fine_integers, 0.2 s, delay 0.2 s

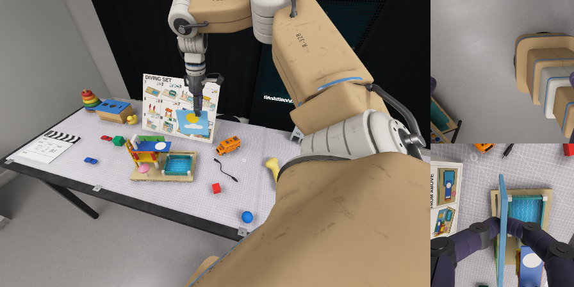R 453 -421 1022, 0 0 -100, -57 82 0, 0, tips 0 -8 145, 0 8 145. L 405 356 1135, 0 0 -100, 0 -100 0, 126, tips 0 75 146, 0 -74 147. Base. Head -50 45. Camera 76 -63 1375, 45 -54 -71, -77 -64 0
45320,-42060,102155,9388,-29972,13,0,0,-754,14462,0,779,14547,40536,35559,113510,-31415,-4,29,12610,0,7455,14602,0,-7403,14656,0,0,0,-8712,7835

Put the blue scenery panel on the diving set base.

45298,-42046,102189,9380,-29979,25,0,0,2118,12457,0,-3511,11172,40517,35595,113506,-31420,-3,41,12610,0,7455,14602,0,-7403,14656,3790,-224,737,-8683,7830
